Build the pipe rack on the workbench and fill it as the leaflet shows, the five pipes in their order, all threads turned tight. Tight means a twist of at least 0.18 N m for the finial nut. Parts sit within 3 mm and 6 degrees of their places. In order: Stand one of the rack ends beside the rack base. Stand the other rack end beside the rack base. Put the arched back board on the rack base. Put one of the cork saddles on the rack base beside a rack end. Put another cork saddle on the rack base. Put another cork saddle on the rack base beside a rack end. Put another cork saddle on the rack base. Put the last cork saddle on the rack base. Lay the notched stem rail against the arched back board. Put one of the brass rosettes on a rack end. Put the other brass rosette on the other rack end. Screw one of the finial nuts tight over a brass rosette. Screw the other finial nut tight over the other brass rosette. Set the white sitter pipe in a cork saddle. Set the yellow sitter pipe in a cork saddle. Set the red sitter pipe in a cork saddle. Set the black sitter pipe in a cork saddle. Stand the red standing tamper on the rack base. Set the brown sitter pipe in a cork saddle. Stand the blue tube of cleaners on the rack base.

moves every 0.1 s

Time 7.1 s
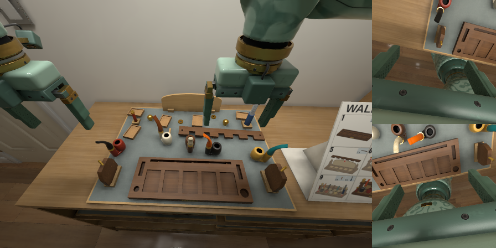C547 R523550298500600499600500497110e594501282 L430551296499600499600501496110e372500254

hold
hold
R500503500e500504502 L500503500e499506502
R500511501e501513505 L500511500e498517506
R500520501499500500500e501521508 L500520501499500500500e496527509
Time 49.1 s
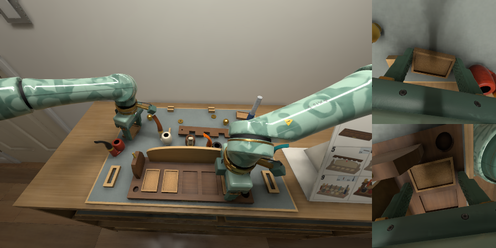C547 R527602285500600499496499400078e591515289 L444607337489599503471500404068e395535292

R500495499 L501494498500500500494
R500486499 L503484496
R500474499 L508471493500499500500
R500462499 L514460487500498500500
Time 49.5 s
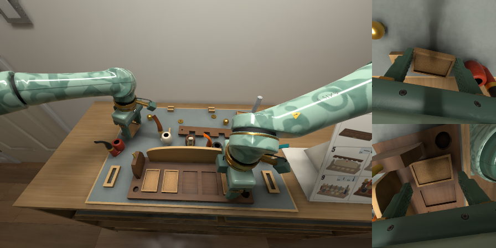C547 R527596285500600500496500400078e592511287 L445600336489599503472500404068e394531292

R500455500 L518453484500497500500
R500452501 L519450483500497500500
R504457510 L522454480499497500500
R510466523 L528461476499497500500
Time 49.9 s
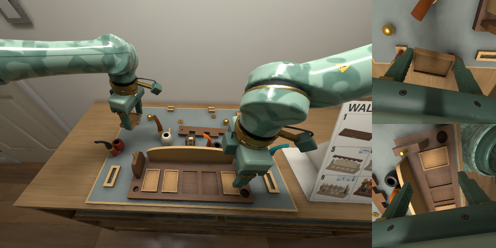C547 R528576286500600500497500400078e597501280 L454579328488599503476500403068e397517291

R515478534 L534472471499496500500
R518489540 L539484466499496500500
R519497543e505500497 L541493464500496500500
R520501544 L542498464500496500500
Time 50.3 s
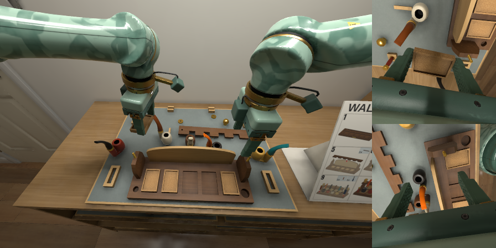C547 R535570303499600499497499400078e600500277 L469571315487599503482500402068e407507293

R518504540 L543500463499497499500
R515508532 L543500463499497499500
R509507521 L542500463499496499500
R504504508 L542500463500496499500
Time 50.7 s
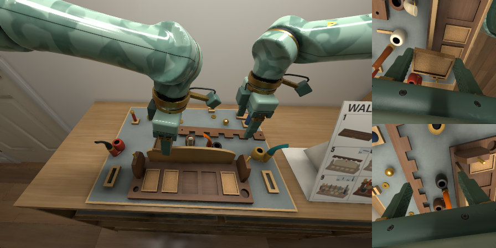C547 R541573317499600499497499400078e600502278 L487572299487599502488500401068e424501295

L540507464500497499500
L536520468499497499500
L527535477499496499500
L513547490500497499500
